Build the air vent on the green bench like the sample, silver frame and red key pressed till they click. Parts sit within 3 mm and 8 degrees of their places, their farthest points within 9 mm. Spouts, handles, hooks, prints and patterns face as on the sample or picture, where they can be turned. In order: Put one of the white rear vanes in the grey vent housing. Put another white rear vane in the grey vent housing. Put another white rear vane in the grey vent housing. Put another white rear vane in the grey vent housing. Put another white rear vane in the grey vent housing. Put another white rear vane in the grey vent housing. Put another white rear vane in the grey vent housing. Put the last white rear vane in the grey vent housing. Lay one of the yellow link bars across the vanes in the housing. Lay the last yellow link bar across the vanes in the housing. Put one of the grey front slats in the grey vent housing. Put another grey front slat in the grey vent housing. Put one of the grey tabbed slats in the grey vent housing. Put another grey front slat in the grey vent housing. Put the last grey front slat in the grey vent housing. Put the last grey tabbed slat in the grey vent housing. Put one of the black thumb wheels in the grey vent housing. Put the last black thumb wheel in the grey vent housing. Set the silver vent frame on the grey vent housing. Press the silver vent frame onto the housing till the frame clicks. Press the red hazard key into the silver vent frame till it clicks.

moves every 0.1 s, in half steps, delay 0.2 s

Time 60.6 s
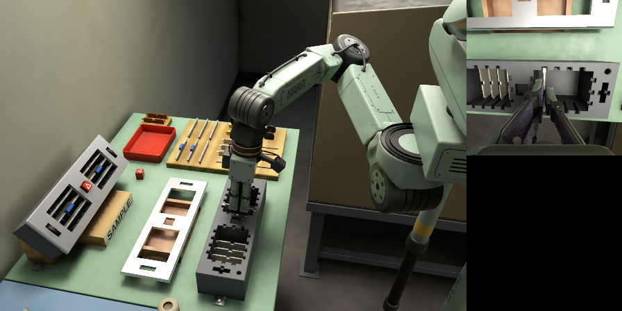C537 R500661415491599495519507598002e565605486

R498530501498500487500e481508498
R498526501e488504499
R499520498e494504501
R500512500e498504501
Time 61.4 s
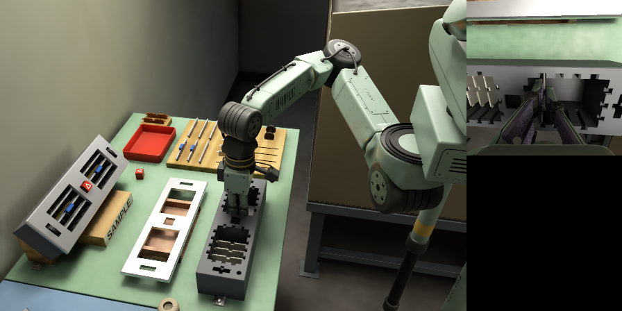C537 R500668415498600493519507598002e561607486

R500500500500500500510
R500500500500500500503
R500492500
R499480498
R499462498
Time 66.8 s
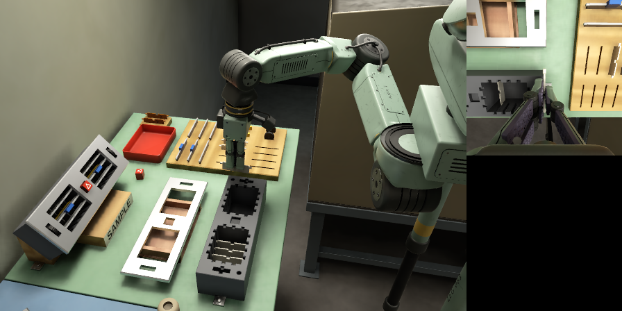C537 R498651438493600502519499598002e576603487

R511508421499500503500e450504493
R507510450e458520501
R503510474e475520503
hold
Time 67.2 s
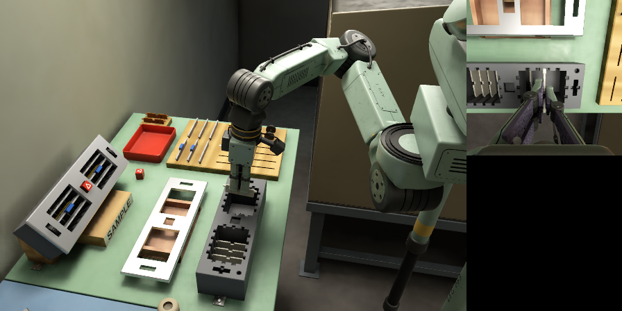C537 R500653421491600502519499598002e567603486

hold
R500500500
hold
R500504500
R500510500
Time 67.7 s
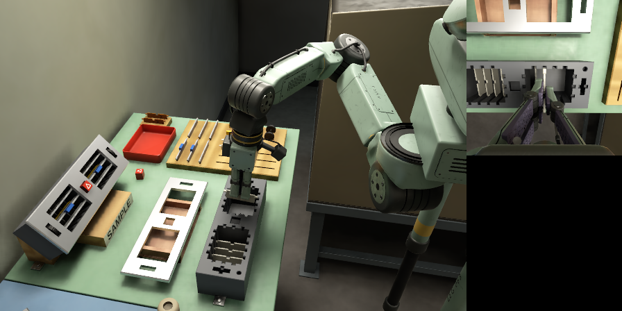C537 R501653420491600502519500598002e565604486

R497518499
R499522498
R500524500
R503520501
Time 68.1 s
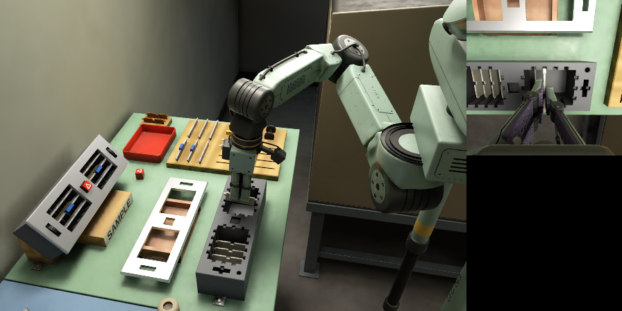C537 R500657419491600502519500598002e565605486

R503520501498500496500
R500522500499500494500
R498526501497500490500
R498530501498500487500
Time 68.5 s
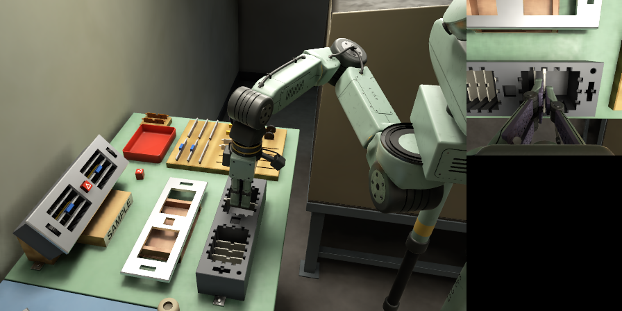C537 R501662420494600501519500598002e564607487

R498528501497500490500
R499522498
R500516500
R500510500e501494497
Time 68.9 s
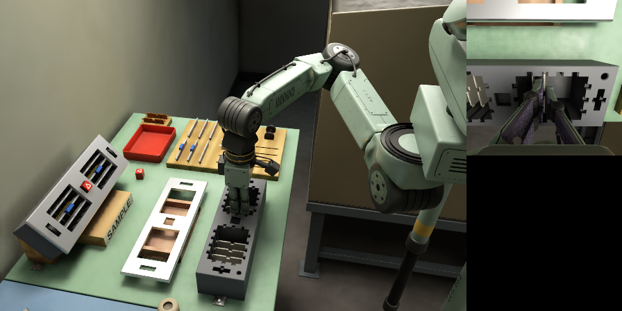C537 R500667420500600500519500598002e561610487

Re501494497
hold
hold
R500500500500500500510
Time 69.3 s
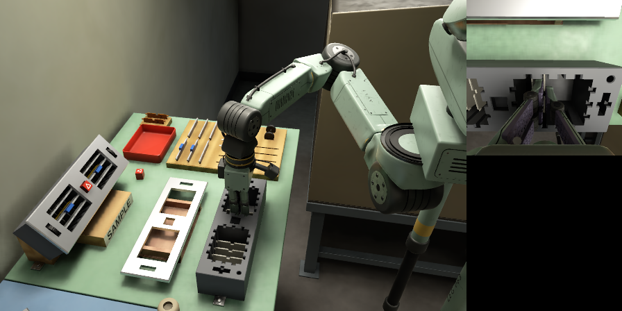C537 R500668420500600500519500598002e561610487

R500500500500500500503
R500494500
R500484500
R500466500
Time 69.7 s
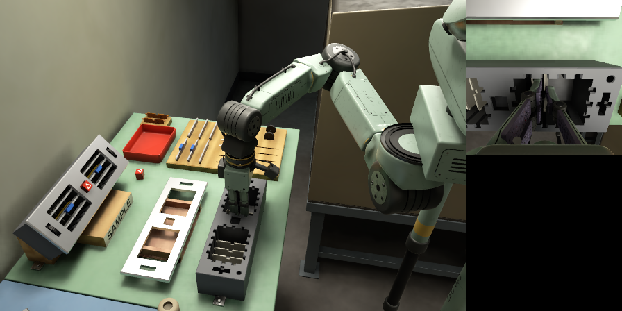C537 R500668420500600500519500598008e561610487

R500450500
R500446509
R497458526
R496474551500500500506e532498507
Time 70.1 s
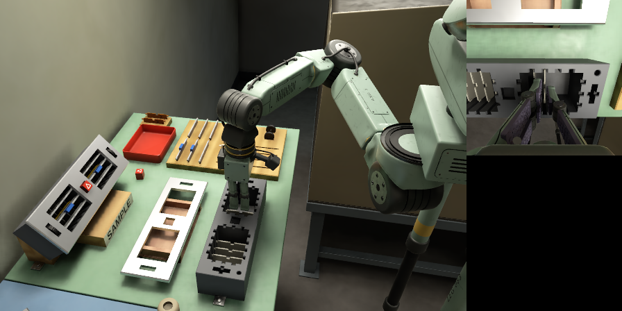C537 R500659420500600500519500598008e562607486

R493488577e544512512
R492494597e552520515
R491500605e549526514
R490500607502500499500e543520510
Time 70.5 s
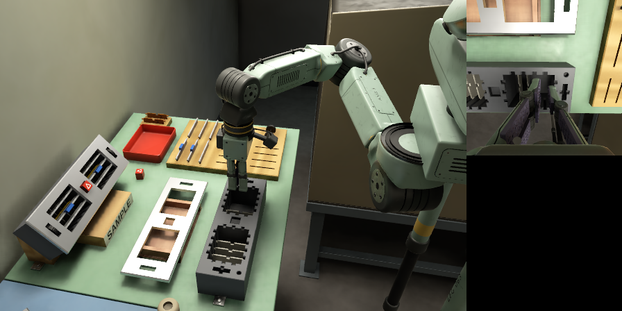C537 R499655438500600499519501598014e571609489

R489500605e535518507
R490500607e537498502
R490502607e536478496
R490502607e528488498
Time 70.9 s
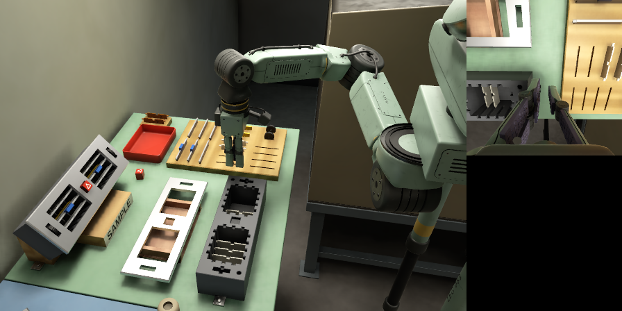C537 R497655458500600499519501598014e579612490

R490506607e519506502
R493518599e507520505
R493534581e505524506
R494542556e503524505
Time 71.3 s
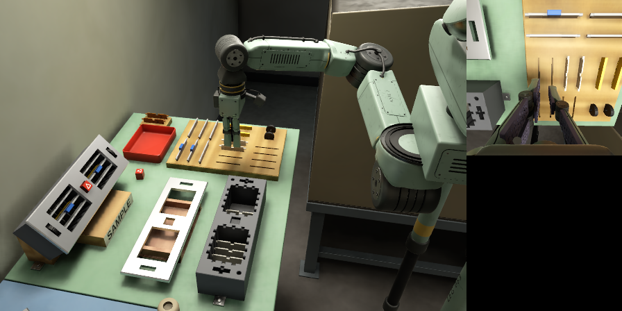C537 R495657480500600499519501598014e583612490

R495538527
R497524508
hold
hold
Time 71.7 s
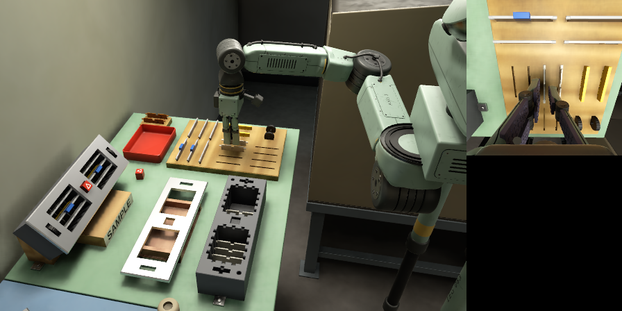C537 R494664488500600500519500598014e584617491

hold
R499510498
R499518498
R500522500
R500518500
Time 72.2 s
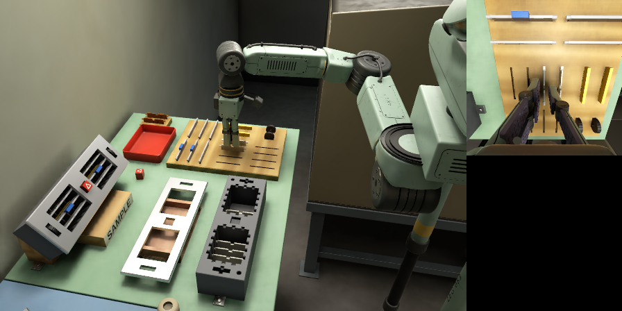C537 R494666487500600500519500598014e584618492

R500512500
R500506500
hold
R500502500500500500486
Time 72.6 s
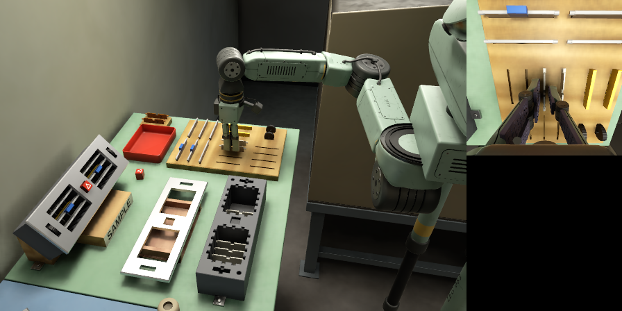C537 R494669487500600500519500598014e584619492

hold
hold
hold
hold
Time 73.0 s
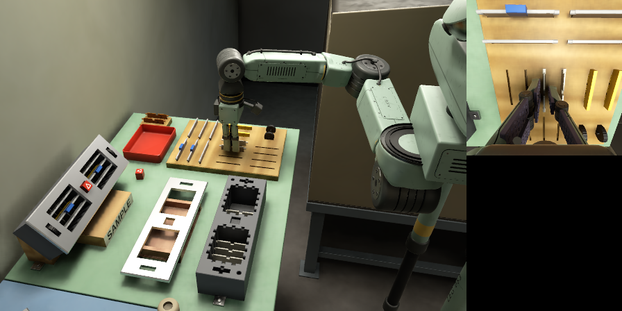C537 R494669487500600500519500598008e584620492

hold
hold
hold
R500496500
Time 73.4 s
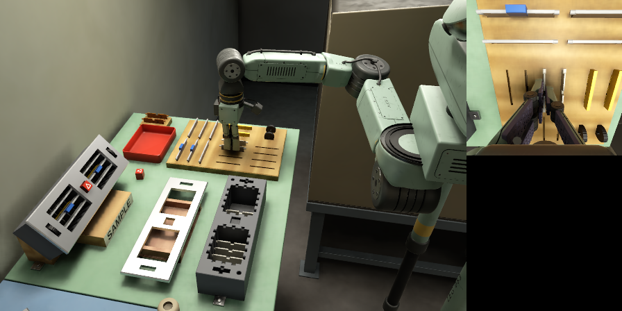C537 R494669487500600500519500598003e584620492

R500486500
R501470497
R501446488e499468494
R503426474e497454490
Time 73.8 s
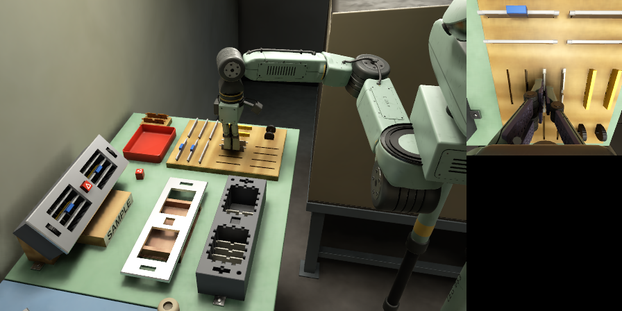C537 R494667487500600500519500598002e584618492

R506430444501500502500e502458490
R509450413499500503500e503470492
R513472394500500504500e504478494
R513488387500500504500e498486496
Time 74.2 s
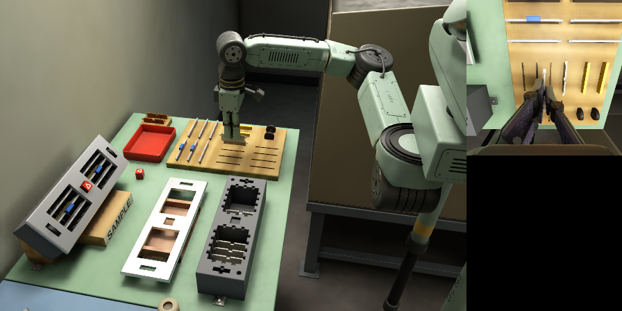C537 R496653476498600501519500598002e584610490

R513498385500500504500e491484495
R513502385498500505500e486482494
R513502385498500505500e479480493
R513502387498500505500e469480491
